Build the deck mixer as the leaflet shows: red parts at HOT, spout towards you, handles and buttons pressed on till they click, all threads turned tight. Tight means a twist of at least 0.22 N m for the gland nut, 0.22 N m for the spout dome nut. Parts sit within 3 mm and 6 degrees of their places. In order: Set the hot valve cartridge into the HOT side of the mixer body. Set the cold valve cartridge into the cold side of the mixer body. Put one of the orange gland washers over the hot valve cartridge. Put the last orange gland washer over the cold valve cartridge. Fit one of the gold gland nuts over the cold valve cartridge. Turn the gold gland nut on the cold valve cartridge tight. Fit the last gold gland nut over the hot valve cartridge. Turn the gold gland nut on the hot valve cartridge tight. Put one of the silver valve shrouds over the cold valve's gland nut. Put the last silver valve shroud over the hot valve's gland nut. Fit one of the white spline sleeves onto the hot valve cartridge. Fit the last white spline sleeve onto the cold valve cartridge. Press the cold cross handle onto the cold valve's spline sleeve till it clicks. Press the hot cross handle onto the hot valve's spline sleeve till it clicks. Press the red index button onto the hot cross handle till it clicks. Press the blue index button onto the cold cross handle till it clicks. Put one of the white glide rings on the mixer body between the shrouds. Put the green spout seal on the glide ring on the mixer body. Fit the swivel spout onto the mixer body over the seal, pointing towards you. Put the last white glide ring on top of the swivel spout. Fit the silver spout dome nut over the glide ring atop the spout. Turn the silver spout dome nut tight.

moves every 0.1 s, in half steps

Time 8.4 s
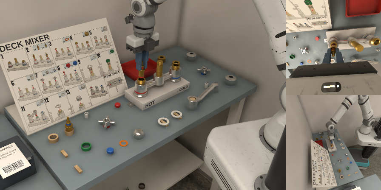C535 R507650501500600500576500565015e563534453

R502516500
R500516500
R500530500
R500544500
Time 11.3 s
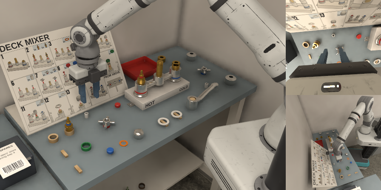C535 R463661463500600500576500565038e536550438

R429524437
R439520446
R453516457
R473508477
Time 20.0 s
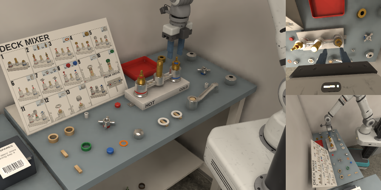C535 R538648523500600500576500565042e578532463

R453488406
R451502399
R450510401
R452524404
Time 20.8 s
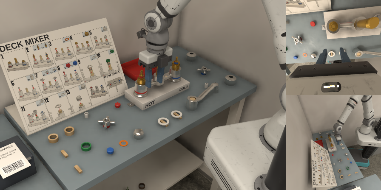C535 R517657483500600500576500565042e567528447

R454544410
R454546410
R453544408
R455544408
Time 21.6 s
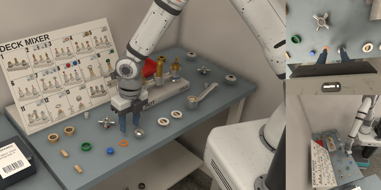C535 R498675448501600500576499565042e546538433

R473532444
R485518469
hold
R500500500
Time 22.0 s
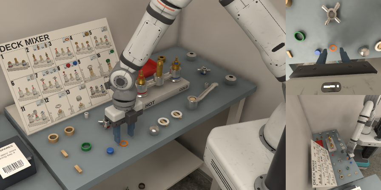C535 R495680440500600500576500565042e541541429

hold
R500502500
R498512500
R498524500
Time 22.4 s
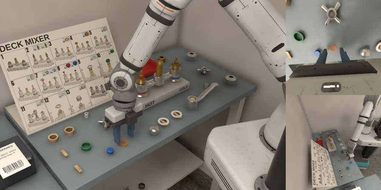C535 R494682440500600500576500565042e541542429

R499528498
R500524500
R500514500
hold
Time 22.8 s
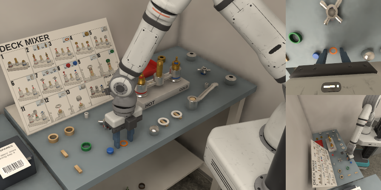C535 R494685440500600500576500565042e538545430

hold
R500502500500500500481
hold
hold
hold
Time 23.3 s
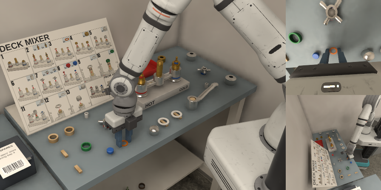C535 R494685440500600500576500565026e538545430

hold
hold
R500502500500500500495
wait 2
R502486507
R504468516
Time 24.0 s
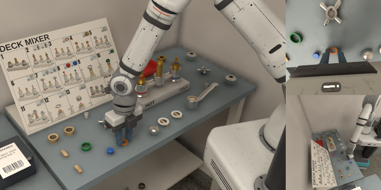C535 R494684441500600500576500565026e539545430

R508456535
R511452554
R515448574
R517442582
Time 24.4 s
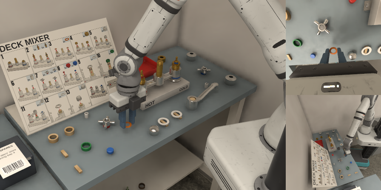C535 R497673453500600500576500565026e546539434

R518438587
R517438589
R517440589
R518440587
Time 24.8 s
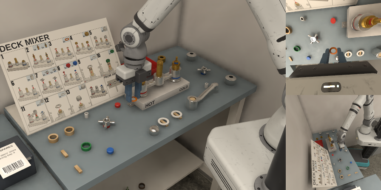C535 R501660472500600500576500565026e555533441

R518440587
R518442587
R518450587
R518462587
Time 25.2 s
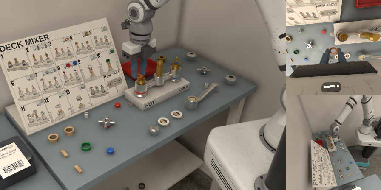C535 R505649490500600500576500565026e562531447

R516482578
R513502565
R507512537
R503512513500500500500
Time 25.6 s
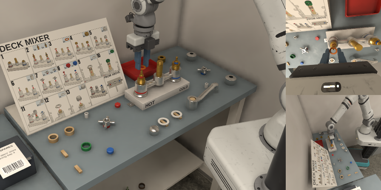C535 R507649501500600500576500565026e563533453

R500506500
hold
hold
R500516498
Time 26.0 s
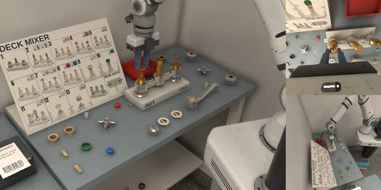C535 R507650501500600500576500565026e563534453

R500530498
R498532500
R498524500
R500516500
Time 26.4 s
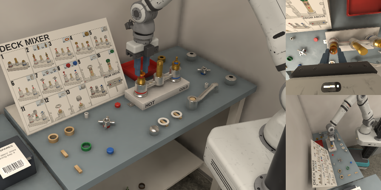C535 R507655501500600500576500565026e561536455

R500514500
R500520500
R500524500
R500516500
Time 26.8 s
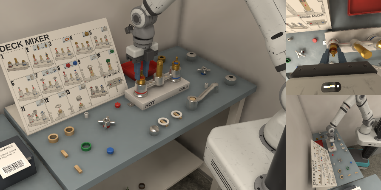C535 R507660501500600500576500565026e559538456

hold
hold
R500504500500500500510
hold
hold
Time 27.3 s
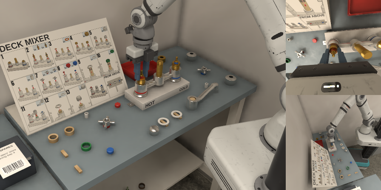C535 R507660501500600500576500565027e559538457

hold
R502498499
hold
hold
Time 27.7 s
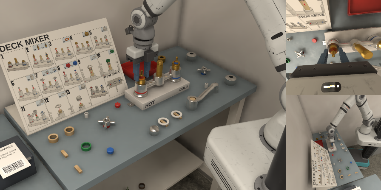C535 R507660501500600500576500565036e559538457

hold
R500472500500500500517
R500444502500494500500
R494436515503470503500
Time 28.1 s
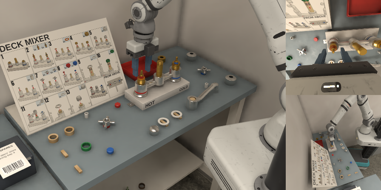C535 R507653501500600500573500568052e561536455

R491450529504444507500
R487474546504428509500
R484496556506424510500
R481514559505422512500
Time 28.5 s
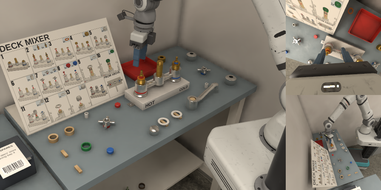C535 R504649511492600502530500595053e563535457

R480520557503420511500
R479526552501420513500
R476532548499420512500
R475534543497420512500
